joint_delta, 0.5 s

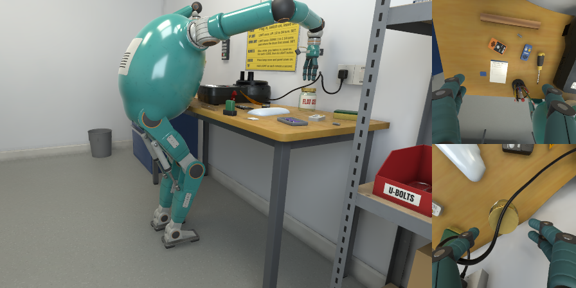R joints 115 86 -89 84 104 -85 -37, 550 -410 910, 0 0 -100, 52 85 0, 84, tips 0 -52 145, 12 49 147, -12 50 147. L joints -25 107 85 109 117 -115 127, 339 406 1082, 0 1 -100, 0 -100 -1, 126, tips 0 75 145, 12 -74 147, -12 -74 147. Torso joints 388. Base. Camera -532 -1382 936, 49 83 -26, 87 -50 3

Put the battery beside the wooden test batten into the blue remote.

R560542535500512398485501t500500500i500500500m500500500 L500500500500500501500500 B500500500
